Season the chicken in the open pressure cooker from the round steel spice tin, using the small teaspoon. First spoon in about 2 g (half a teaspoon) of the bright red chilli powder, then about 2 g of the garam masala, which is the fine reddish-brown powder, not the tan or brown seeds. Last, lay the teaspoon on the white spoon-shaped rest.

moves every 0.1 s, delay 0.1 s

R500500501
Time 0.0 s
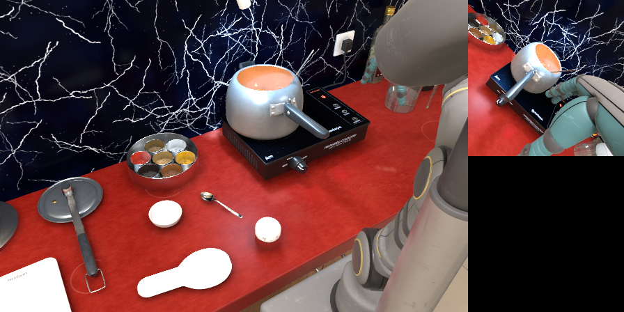C540 R576606428500600500450500587081t513490603i518589604m503590605e568586338

R489509502499504499500t500506501i500494501m500494500
R473523504497511498500t500511501i500489501m500488500
R458535505495517498500t500511501i500487501m500488500
R450542506494520497500t500512500i500489500m500488500
R448544506493521498500t500511500i500489500m500488500
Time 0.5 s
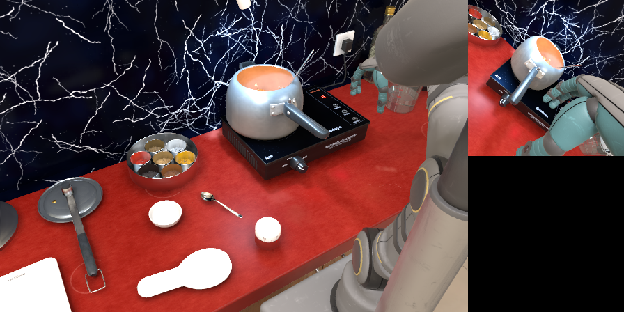C540 R568614429501600496461504592064t513501605i518577606m503578605e566587335

R448545506493521498500t500512500i500490500m500488500
R448545506493521499500t500512500i500489500m500488500
R448545506493521499500t500511500i500488500m500488500
R448545507493522499500t500510500i500487500m500488500
R449546507494522500500t500510500i500493500m500495500
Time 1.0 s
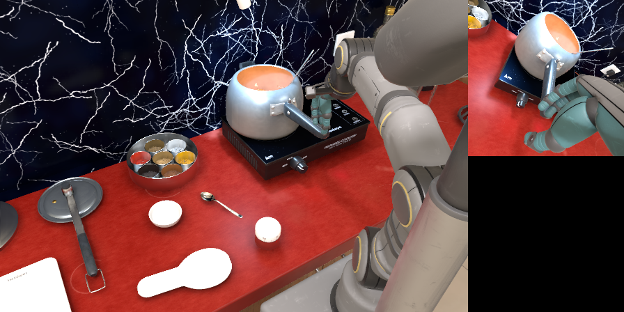C540 R546632431502599485490515598029t513517605i518559606m503559606e561587334

R448545506494522501500t500504500i500495500m500495500
R449546506494521501500t500504500
R449546506493521501500t500503499i500496499m500497499
R450547505493521502500t501509497i500493497m500496498
R450546505494521503500t500501500i500501500m500499500
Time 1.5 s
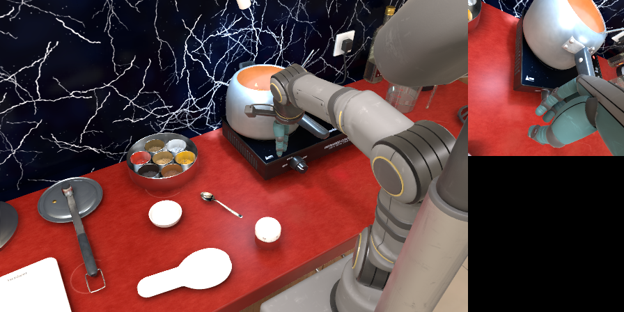C540 R525651433497597476520524595013t513526604i518551605m503552605e558584348

R450545505495521504500i500503501m500501501
R451546506495520504500
R453550506496519504500m500501500
R456555505496518503500
R458557504496518503500e475536557
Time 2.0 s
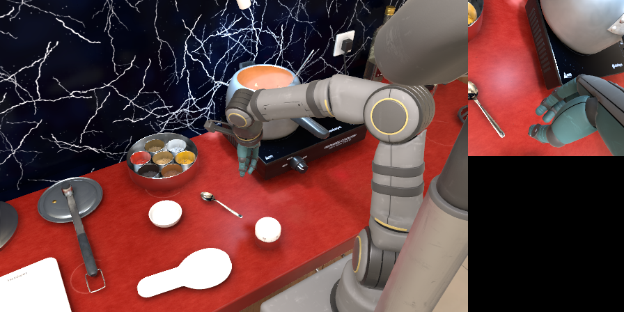C540 R505670435485594470544533583014t513526605i518553606m503553605e565588382

R468547503496514502500
R481529502498509501500
hold
hold
hold
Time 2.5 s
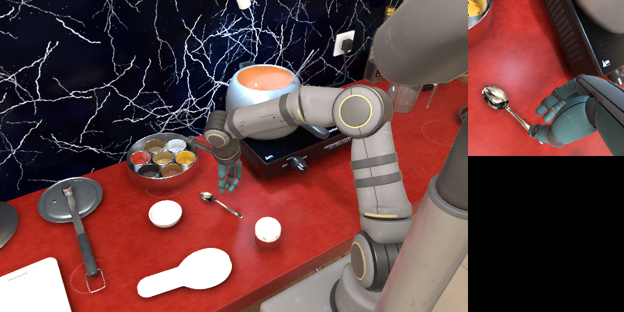C540 R494685436479593470555537575014t513526605i518553606m503553605e557599398

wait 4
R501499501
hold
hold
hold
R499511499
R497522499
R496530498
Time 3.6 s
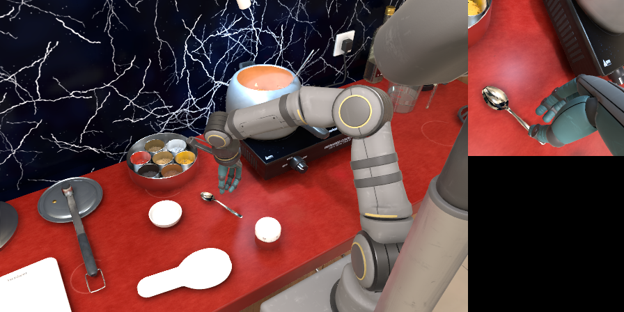C540 R494686436478593470555537575014t513526605i518553606m503553605e557599398

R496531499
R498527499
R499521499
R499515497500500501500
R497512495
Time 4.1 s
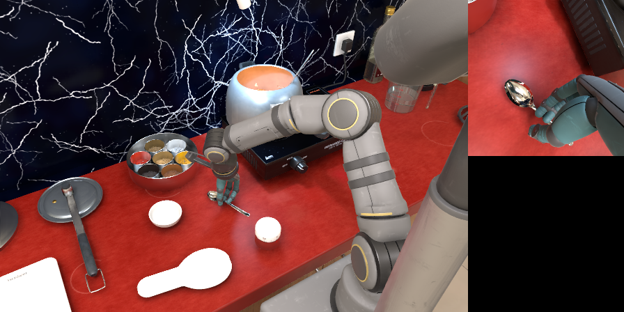C540 R493696436478593470555537575010t513526605i517548604m504550604e553603402

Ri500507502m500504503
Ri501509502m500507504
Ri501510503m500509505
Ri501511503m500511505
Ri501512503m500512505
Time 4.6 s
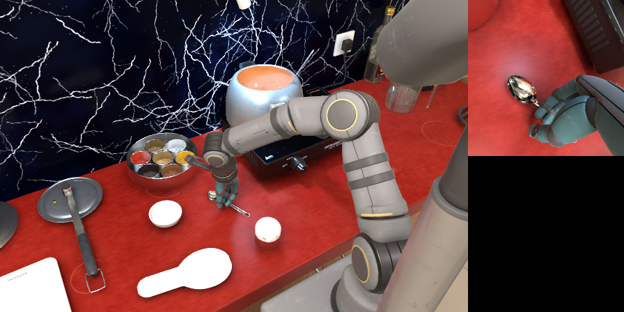C540 R493697434478593471555536575009t513526605i517547604m504547603e553604402

R499508500i501512502m499513505
R500505500i501513502m499513505
R500498500i501513502m499514505
R502492501i501513502m500514504e507498499
R504487502499499500500i501511502m500512503
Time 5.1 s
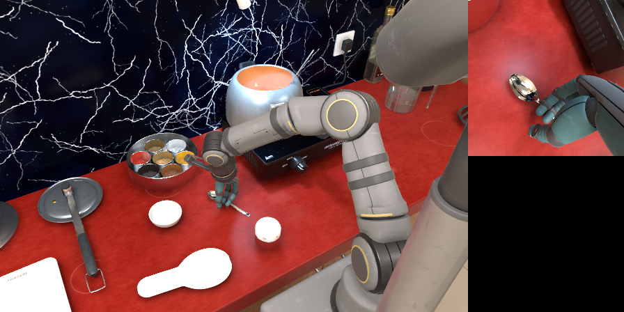C540 R492696434478593471555536575015t513526605i518554605m503553606e553603401

R510485504499498500500
R517486507499496500500i500495500m500499500
R518490507i499491499m500492498
R513495505
R507497502500499500500m500494498
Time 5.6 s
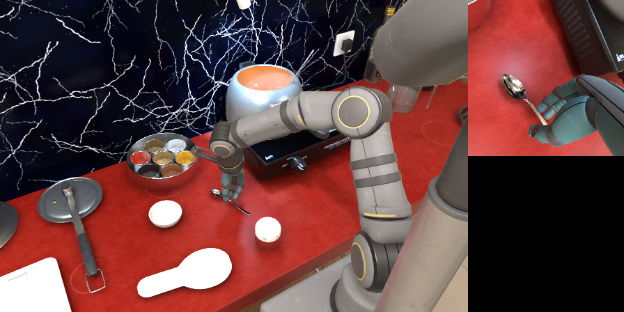C540 R497692436479593469553537576018t513526605i518556606m503557607e557601399

hold
Ri500499499
hold
R500501501
R501503503500502500500
R503505505500505500500
R504507507500507500500
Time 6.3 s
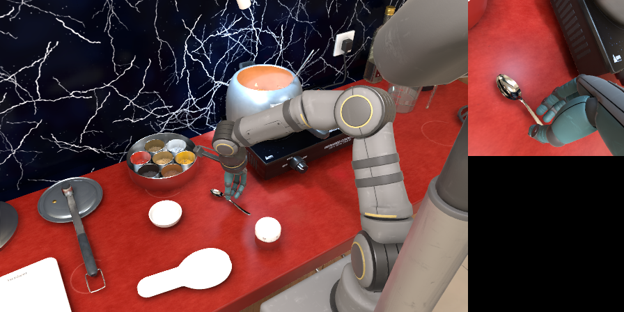C540 R498691436479593469552537577014t513526605i518553605m503553606e558600399

R504507507500508500500
R503505505
hold
hold
hold
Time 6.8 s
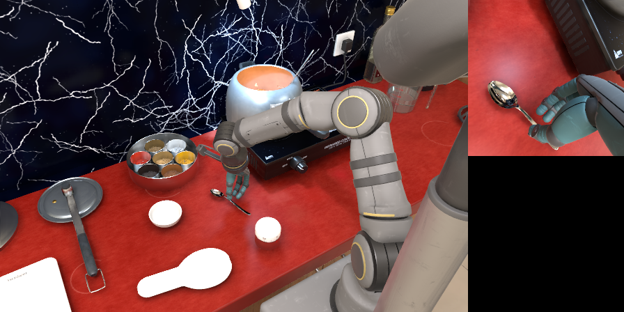C540 R499694439477593471559537572014t513526605i518553605m503553606e557601400

hold
hold
R500500500
hold
R500501500
hold
R500500500
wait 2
R500504500
R500509500500499501500
R500513500
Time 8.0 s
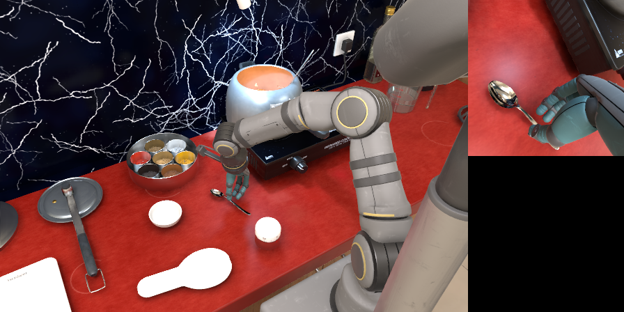C540 R499694439477593471559537572014t513526605i518553605m503553606e557601400

R500513500
R499511498
R497508496
hold
Ri500501501
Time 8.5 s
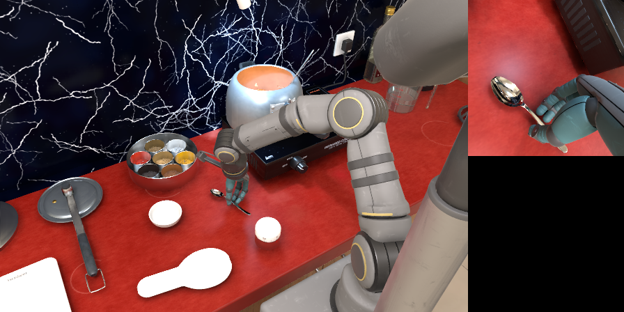C540 R499699438476593471558537572014t513526605i518552605m503552605e556603402

hold
hold
Rt500506500i500498501m500496501
Ri500497501
Rt500506500i500497501m500495500
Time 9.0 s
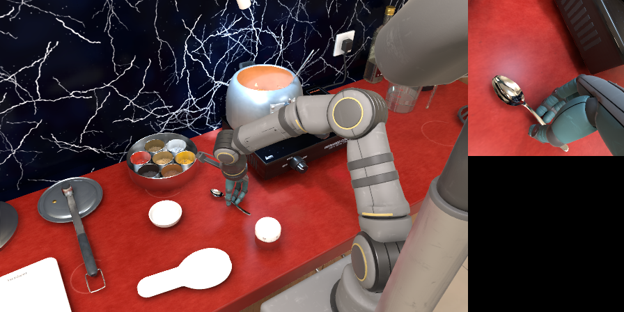C540 R499699438476593471558537572011t513527605i517550605m503551605e556603402

Rt500506500i500496501m500495500
Rt500500499i500495500m500499500
Rt500505498i500499499m500499499
Rt501511496i500497498m500498498
Rt502516494i500496497m500497498
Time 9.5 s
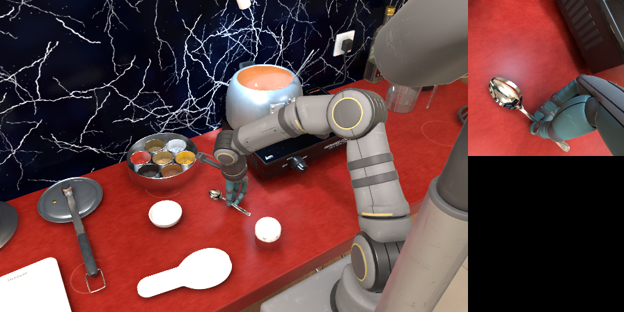C540 R498699438476593471558537572003t512530605i517544606m503546605e556603402

Rt502516494i500494497m500496498
Rt502512496i499493497
Ri499493497
hold
Rt501512496
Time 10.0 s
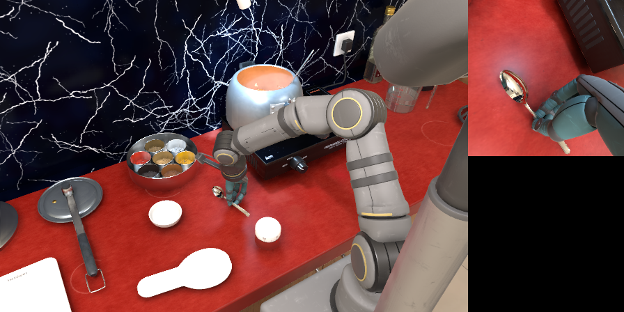C540 R498699437476593471558538572000t513534604i517544605m503546604e556603402

hold
R500500500
R500497500
R500493500
R500489500
R499485500e504496498
R498481501500501500500
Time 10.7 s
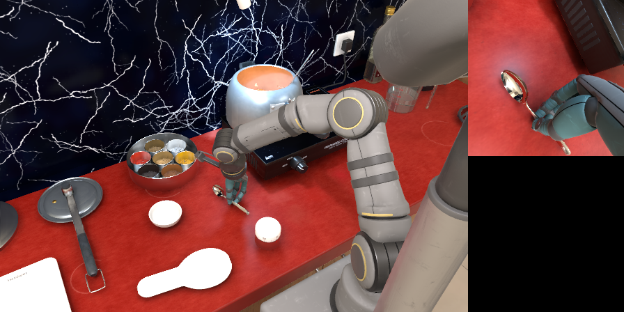C540 R498697437476593471558538572000t513534604i517545605m503546604e556603401

R497475501500502500500
R495466502500503500500
R493459502499505500500
R489460502498510501500
R486467503496516502500
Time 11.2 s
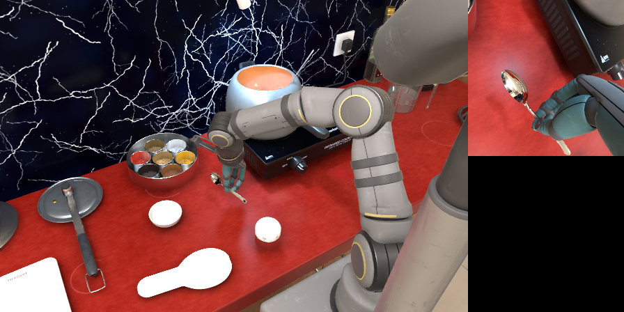C540 R496685438475593472561538570000t513534604i517545605m503546604e557599398

R484478503495520504500
R483487504494522505500
R484494503494523506500e493511510
R484497503494523506500
R484499503495523506500
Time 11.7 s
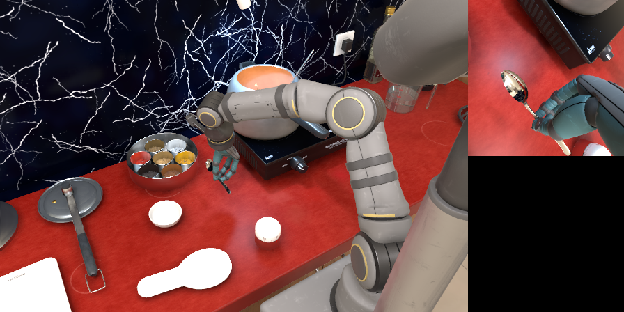C540 R489677439462589474575546547000t513534604i517545605m503546604e554601399

R485500503495522506500
R485500503496522507500
R485500502496523507500
R485500502497523508500
R486501502497523508500
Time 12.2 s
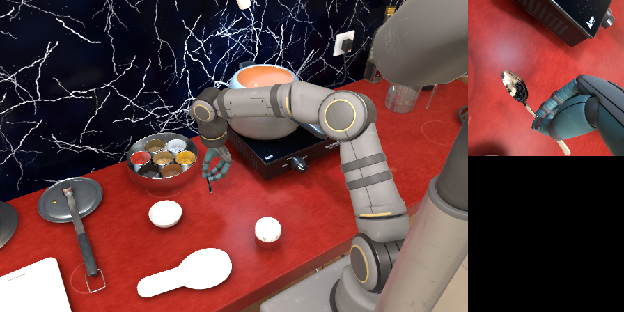C540 R482677440447583484581556518000t513534604i517545605m503546604e552604402

R486502502498522508500
R487503501498522509500
R488505501498522509500e503500502
R489506501499522510500e505499501
R491508500499522511500
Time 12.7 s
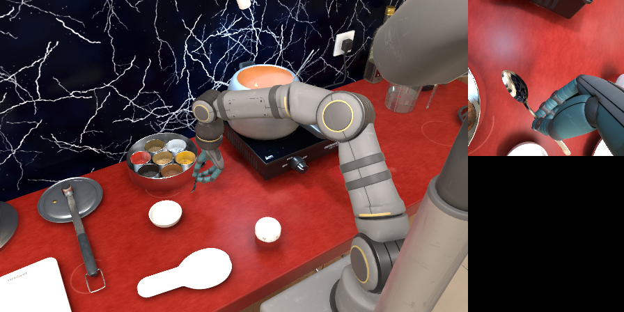C540 R476678441434576500575565491000t513534604i517545605m503546604e551605402

R492510500500521512500
R495513499501520513500e503490491
R496515499501520513500e500488488
R497516499502520513500e498488486
R497517499502520513500e494489485
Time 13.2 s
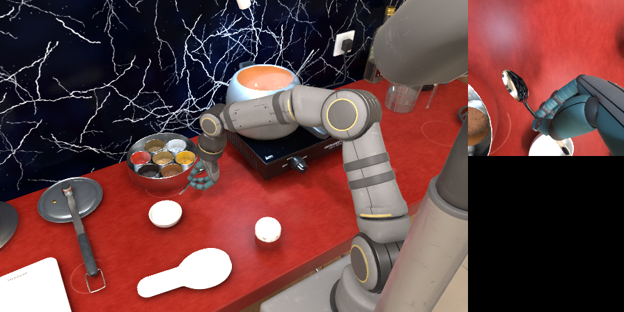C540 R472683442426563522557577471000t513534604i517545605m503546604e553602400

R497517498503520513500e489489481
R498516499504519512500e485489480
R499511500503514509500i500491496m501497499e487492484
R500505501502508505500e492496491
Re497499496
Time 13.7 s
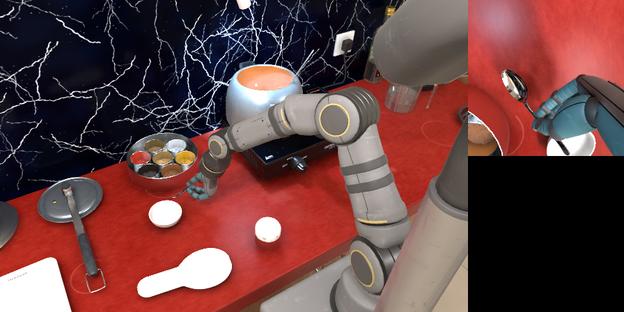C540 R471689442424550543535586463000t513534604i518545605m504546605e549598393

hold
hold
hold
R500505500497499501500
R499510499495498503500
R498515499493497505500
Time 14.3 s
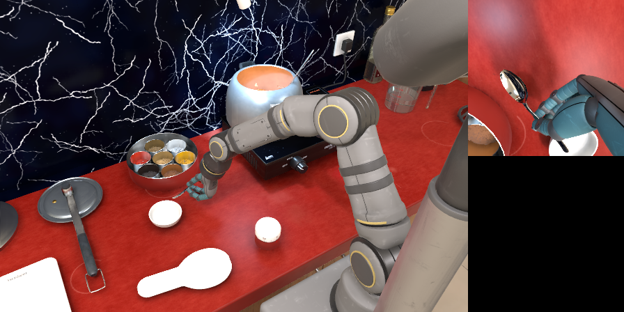C540 R471689442425549544534586462000t513534604i518544604m504546605e548598393

R499515500494498506500e504511516
R499514500495498504500e501509511
R500511500e498506506
R500508500
hold
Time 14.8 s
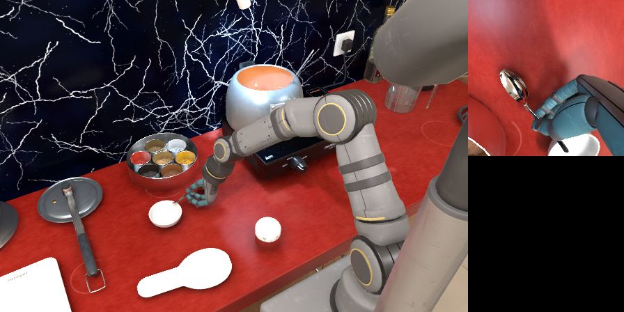C540 R470695442421548538530585457000t513534604i518544604m504546605e549602398

hold
hold
Rt501509496i499495498m500498499
Rt500503499i500498500m500499500
Rt500499500i500501500m500501500
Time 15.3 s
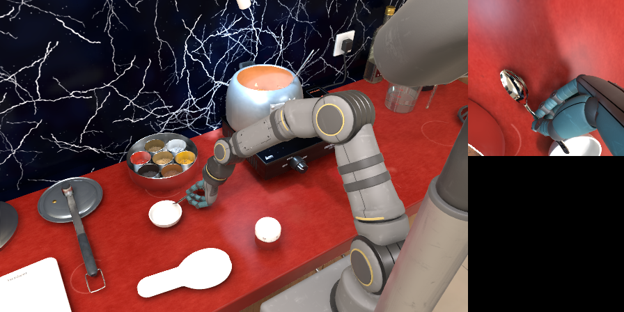C540 R470696442420547537530585457000t512533604i518544604m504545604e549602398

Ri500502500m500502500
Rt500498500i500503500m500503500
Rt500494500i500506500m500506500
Ri500506501m500505501
Ri500505501
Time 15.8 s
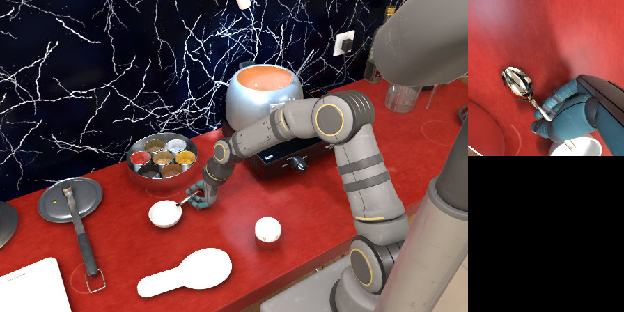C540 R470696441420548537530585457004t512531604i518547604m504549604e549602398

hold
hold
R500499499i500501500
R496498494502502499500
R491497487504503497500e482492481
R487497482505503496500e475490473
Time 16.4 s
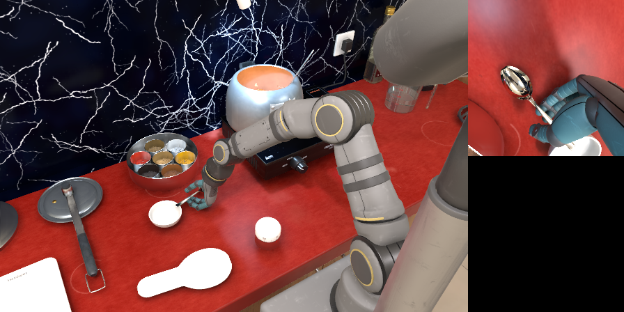C540 R470696441421548539530585457013t512527604i518552605m504552605e548602398

R487497480505503495500e474490470
R491496486504503497500
R495497493
hold
hold
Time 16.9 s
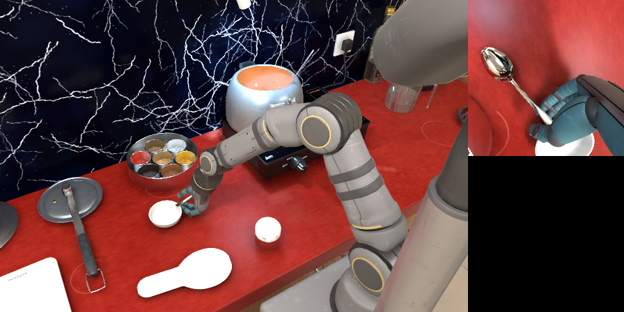C540 R466695435425549544533586461013t512527604i518552605m504552605e540599389

hold
R504500498500496500500
R507499497500493500500
R507499497500493500500
hold
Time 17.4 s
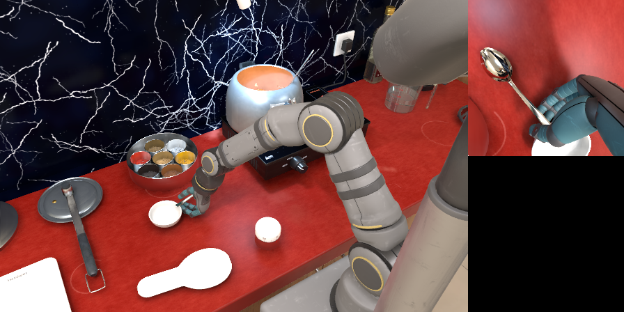C540 R467695434423549541535586462013t512527604i518552605m504552605e541598389

hold
hold
hold
R501500500e498500497
Re497499496
hold
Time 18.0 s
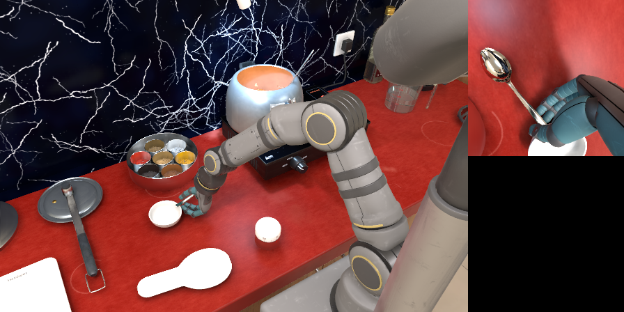C540 R467695434422549539536586463013t512527604i518552605m504552605e542598389

hold
hold
hold
Rt500502500i500498500m499497500
Rt500505500i500495500m499495500
Rm500495500
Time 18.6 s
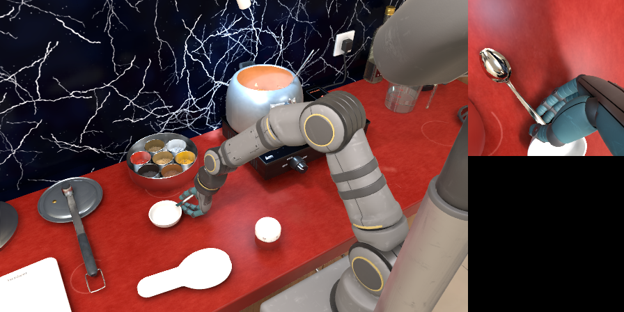C540 R467695434422549539536586463011t512528604i518551605m503551605e542598388

Rt500504500i500495500m500494500
Rt500504500i500495500m500494500
Rt500503500i500495500
Rt500503499i500498499m500499499
Rt501511496i499495497m501497497
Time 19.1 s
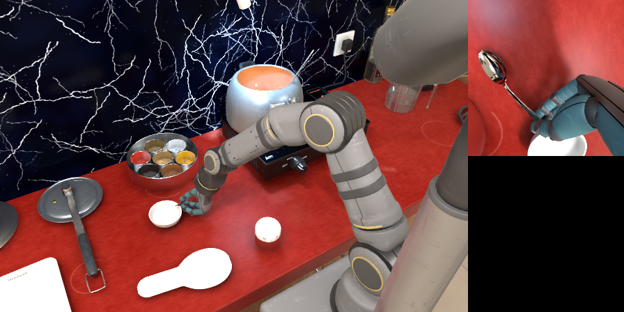C540 R467695434422549539536586463000t512531605i518544606m503544606e542598388

Rt502517492i499491495m501495496
Rt502518492i499490495m501494496
Rm500493497
hold
hold
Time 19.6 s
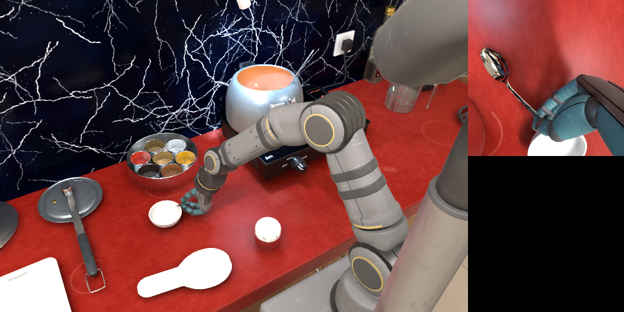C540 R467695434422549539536586463000t513534604i517544604m504544605e541598388

R501486500
R500473500e504489485
R495462502501500501500
R488459506502500501500
R476460512504500503500
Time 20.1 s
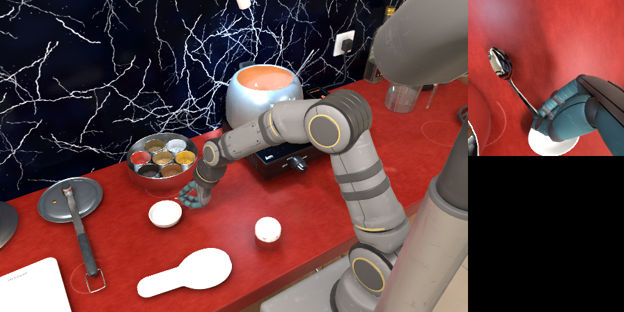C540 R467687434422548539535586464000t513534604i517544604m503543605e543595385

R465463517506500504500
R455471522507500506500e478512500
R448479525508501507500e469519501
R444490526509501508500e462527502
R441499527510501508500e459534505
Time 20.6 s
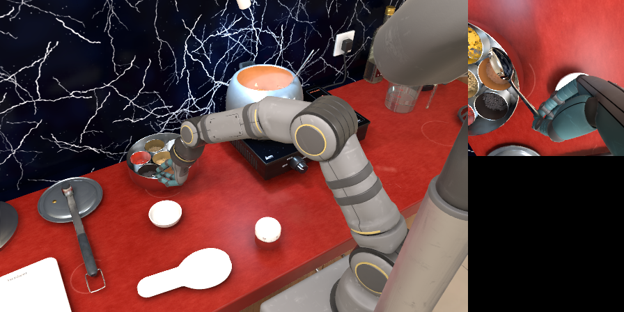C540 R450674442419540543529591471000t513534604i517544604m503543605e537597383

R441508528510500509500e458542507
R441513528510500509500e458551509
R441516528510500509500
R444516526510500508500
R460512518507500506500
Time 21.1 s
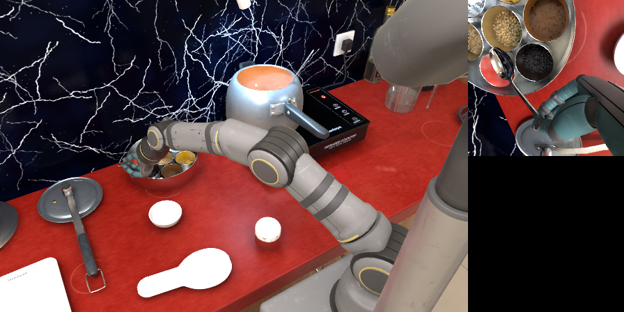C540 R426677454416524548519597484000t513534604i517544604m503543605e520615386

R479507510504500504500
hold
hold
hold
Rt500516493
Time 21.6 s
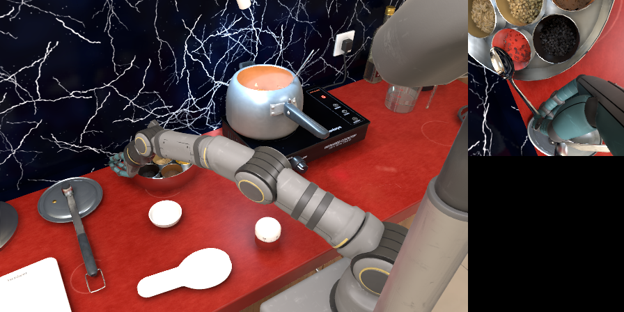C540 R418679457415518549515598488000t513534604i517544604m503543605e514629389

R501498501497501503500
R500494501491501507500
R500490502485501510500
R501487503482500512500
R502487505481500513500
R503487505480501514500
